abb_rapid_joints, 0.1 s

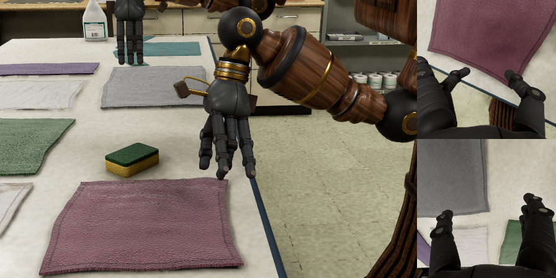R joints 53 0 61 0 -114 -90, 699 -238 154, 0 0 -100, 0 100 0, 126, tips 0 -75 145, 23 74 147, 0 74 147, -23 74 147. L joints 13 1 110 -16 -109 96, 535 308 71, 22 29 -93, 26 -94 -23, 65, tips 0 44 145, 23 -102 130, 0 -39 146, -23 -102 130. Torso joints 835. Camera 606 1095 433, -7 -93 -37, -100 8 -1
T_ROB_R: MoveAbsJ [52.8,0.0,61.3,0.0,-114.2,-90.0], vmax, fine, tool0;
T_ROB_R: g_MoveTo 126.1;
T_ROB_R: Set_thumb [0.0,-75.3,145.1];
T_ROB_R: Set_index [23.0,73.6,146.7];
T_ROB_R: Set_middle [0.0,73.6,146.7];
T_ROB_R: Set_ring [-23.0,73.6,146.7];
T_ROB_L: MoveAbsJ [13.0,1.3,110.4,-16.3,-109.3,96.2], vmax, fine, tool0;
T_ROB_L: g_MoveTo 65.4;
T_ROB_L: Set_thumb [0.0,44.3,145.1];
T_ROB_L: Set_index [23.0,-101.6,130.2];
T_ROB_L: Set_middle [0.0,-38.8,146.4];
T_ROB_L: Set_ring [-23.0,-101.6,130.2];
Set_torso [835.5];

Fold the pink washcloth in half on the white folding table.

T_ROB_R: MoveAbsJ [52.9,0.0,61.2,0.0,-114.1,-90.0], vmax, fine, tool0;
T_ROB_L: MoveAbsJ [19.5,9.4,101.8,-4.3,-109.7,95.6], vmax, fine, tool0;
T_ROB_L: g_MoveTo 62.7;
T_ROB_L: Set_thumb [0.0,41.5,145.1];
T_ROB_L: Set_index [23.0,-102.8,129.3];
T_ROB_L: Set_middle [0.0,-38.9,146.5];
T_ROB_L: Set_ring [-23.0,-102.8,129.3];
